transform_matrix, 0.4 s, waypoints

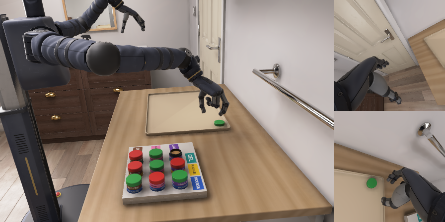R 616 -440 78, 0 -1 -100, 74 -67 1, 50, tips 15 14 124, 24 79 125, 6 79 125, -10 41 66, -21 39 60. L 495 269 320, 0 0 -100, -100 0 0, 96, tips 15 12 123, 21 -106 124, 4 -106 125, -13 -107 122, -28 -104 102. Base. Camera 183 -1261 467, 28 88 -38, 95 -32 -6
right matrix: 0.673 0.740 0.002 0.616 0.740 -0.673 -0.013 -0.440 -0.008 0.010 -1.000 0.078; gripper: 0.050; thumb: 0.015 0.014 0.124; index: 0.024 0.079 0.125; middle: 0.006 0.079 0.125; ring: -0.010 0.041 0.066; little: -0.021 0.039 0.060
left matrix: 0.000 -1.000 0.001 0.495 -1.000 0.000 0.000 0.269 0.000 -0.001 -1.000 0.320; gripper: 0.096; thumb: 0.015 0.012 0.123; index: 0.021 -0.106 0.124; middle: 0.004 -0.106 0.125; ring: -0.013 -0.107 0.122; little: -0.028 -0.104 0.102
base: 0.000 0.000 0.000

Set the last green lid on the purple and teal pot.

right matrix: 0.605 0.796 -0.001 0.652 0.796 -0.605 -0.003 -0.414 -0.003 0.001 -1.000 0.051; thumb: 0.016 0.014 0.124; ring: -0.010 0.041 0.065
base: 0.000 0.000 0.001
